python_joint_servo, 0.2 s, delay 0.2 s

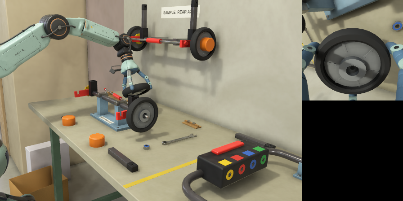R joints -3 39 58 -32 76 -32, 614 -93 128, 1 -51 -86, 71 61 -35, 132, tips 0 -74 147, 64 37 147, -64 37 147. Torso joints 157. Base. Camera -119 -1192 422, 58 77 -25, 80 -60 2
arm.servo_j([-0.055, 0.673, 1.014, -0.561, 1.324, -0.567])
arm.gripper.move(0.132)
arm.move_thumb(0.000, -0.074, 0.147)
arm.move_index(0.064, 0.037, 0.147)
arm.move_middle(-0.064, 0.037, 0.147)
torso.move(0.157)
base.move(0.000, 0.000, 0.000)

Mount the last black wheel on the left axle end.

arm.servo_j([-0.060, 0.677, 1.010, -0.567, 1.335, -0.565])
arm.gripper.move(0.117)
arm.move_thumb(0.000, -0.043, 0.150)
arm.move_index(0.024, 0.012, 0.148)
arm.move_middle(-0.024, 0.013, 0.148)
base.move(0.000, 0.002, 0.000)
